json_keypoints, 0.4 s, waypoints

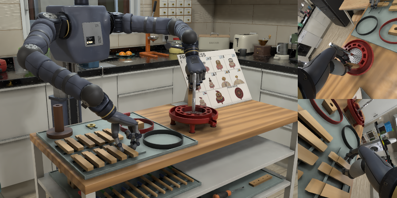R 638 -369 30, 25 -8 -97, 31 95 0, 29, tips 15 25 124, 24 69 125, 7 69 125, -10 41 66, -21 39 60. L 632 77 154, -7 11 -99, -74 66 13, 3, tips 13 -38 124, 22 -56 123, 3 -57 121, -10 -40 66, -21 -39 59. Base. Camera 1328 -1183 499, -57 78 -27, 81 59 0
{"right": {"points": [608.6, -359.6, 146.1, 630.8, -392.4, 30.2, 646.0, -345.5, 30.3], "thumb": [15.3, 24.7, 124.1], "index": [23.9, 69.3, 125.3], "middle": [6.6, 68.9, 125.0], "ring": [-9.7, 40.7, 65.6], "little": [-21.4, 39.0, 59.6]}, "left": {"points": [640.9, 64.3, 272.9, 623.4, 84.9, 155.4, 640.6, 69.6, 152.4], "thumb": [13.2, -38.2, 124.4], "index": [22.1, -56.0, 122.8], "middle": [3.5, -56.8, 120.7], "ring": [-10.1, -40.3, 65.7], "little": [-20.9, -38.9, 59.3]}, "base": [0.0, 0.0, 0.000]}

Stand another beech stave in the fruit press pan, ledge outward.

{"right": {"points": [609.2, -359.4, 145.7, 632.9, -387.4, 29.8, 645.0, -350.2, 29.8], "thumb": [15.4, 30.2, 124.2], "index": [23.9, 62.2, 125.3], "middle": [6.6, 62.7, 125.0], "ring": [-9.7, 40.7, 65.7], "little": [-21.2, 39.0, 59.7]}, "left": {"points": [641.3, 64.9, 270.1, 622.1, 86.9, 153.0, 642.1, 69.1, 149.4], "thumb": [13.2, -35.3, 124.4], "index": [22.2, -58.6, 122.9], "middle": [3.4, -59.3, 120.6], "ring": [-10.2, -40.4, 65.5], "little": [-20.5, -38.8, 59.4]}}
